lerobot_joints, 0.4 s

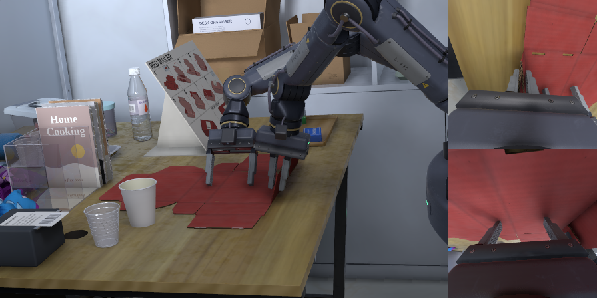R joints 6 66 30 60 -14 55 -74, 622 5 768, 1 58 -81, -100 2 0, 90. L joints -7 41 18 102 -52 46 -34, 496 74 781, 21 0 -98, 98 -2 21, 14. Torso joints 387. Base. Camera 160 1603 1296, 27 -93 -26, -96 -25 -10
{"right_j1.pos": 5.9, "right_j2.pos": 66.2, "right_j3.pos": 29.9, "right_j4.pos": 59.9, "right_j5.pos": -14.5, "right_j6.pos": 55.2, "right_j7.pos": -74.5, "right_grip.pos": 82, "left_j1.pos": -6.7, "left_j2.pos": 41.4, "left_j3.pos": 18.1, "left_j4.pos": 101.5, "left_j5.pos": -52.1, "left_j6.pos": 46.1, "left_j7.pos": -33.8, "left_grip.pos": 12, "t1.pos": 387.0, "forward.pos": 0.0, "left.pos": 0.0, "turn_left.pos": 0.0}

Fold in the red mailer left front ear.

{"right_j1.pos": 5.8, "right_j2.pos": 66.9, "right_j3.pos": 29.4, "right_j4.pos": 60.1, "right_j5.pos": -14.8, "right_j6.pos": 54.4, "right_j7.pos": -74.3, "right_grip.pos": 82, "left_j1.pos": -6.0, "left_j2.pos": 39.1, "left_j3.pos": 19.9, "left_j4.pos": 100.7, "left_j5.pos": -49.2, "left_j6.pos": 49.0, "left_j7.pos": -36.8, "left_grip.pos": 31, "t1.pos": 386.4, "forward.pos": -0.1, "left.pos": 0.0, "turn_left.pos": 0.0}
